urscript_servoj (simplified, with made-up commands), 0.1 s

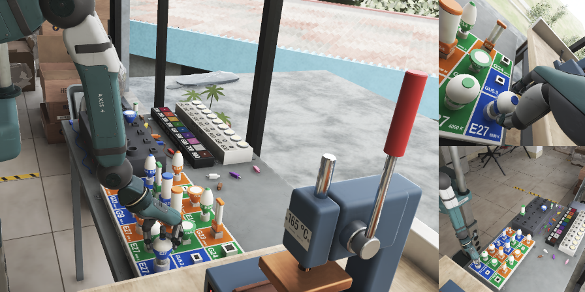R joints -73 61 112 -29 0, 192 492 105, 0 0 -100, 29 96 -1, 28, tips 15 16 124, 15 74 125, 6 44 63. Torso joints 937. Base. Camera 1010 195 787, -81 41 -42, 41 91 10
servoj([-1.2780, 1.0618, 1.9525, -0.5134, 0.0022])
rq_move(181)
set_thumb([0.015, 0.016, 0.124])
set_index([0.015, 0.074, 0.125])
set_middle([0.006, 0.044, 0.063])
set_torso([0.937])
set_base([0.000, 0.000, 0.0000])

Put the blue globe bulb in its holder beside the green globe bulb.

servoj([-1.2780, 1.0634, 1.9510, -0.5131, 0.0019])
rq_move(165)
set_thumb([0.011, 0.012, 0.124])
set_index([0.018, 0.078, 0.125])
set_middle([0.006, 0.044, 0.066])
set_base([0.000, 0.000, 0.0001])
